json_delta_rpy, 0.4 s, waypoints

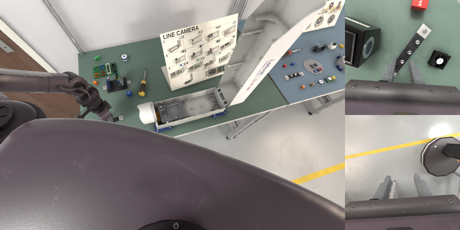R 107 -540 1047, 0 0 -100, -50 86 0, 50. L 277 433 885, 0 0 -100, 40 91 0, 29. Base. Head 20 66. Camera 108 20 1595, 38 14 -91, 34 -94 0

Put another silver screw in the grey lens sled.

{"right": {"position": {"x": -0.4, "y": -0.1, "z": 0.0}}, "left": {"position": {"x": 0.2, "y": -0.6, "z": -11.2}, "rotation": {"roll": 0.0, "pitch": 0.1, "yaw": 0.0}, "grip": 0.02}}
